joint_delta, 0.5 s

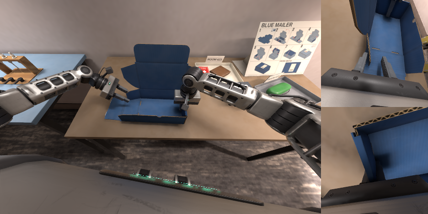R joints 60 21 -78 88 62 -89 59, 441 -55 818, 1 0 -100, -10 100 0, 9. L joints 43 60 -59 82 121 -63 95, 454 241 850, 7 -76 -65, -100 -9 0, 41. Torso joints 422. Base. Head 9 55. Camera 112 11 1285, 57 9 -82, 16 -99 0

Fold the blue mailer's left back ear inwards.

R500498501495504499501497 L493562414789141737887499 B500500500 E500500
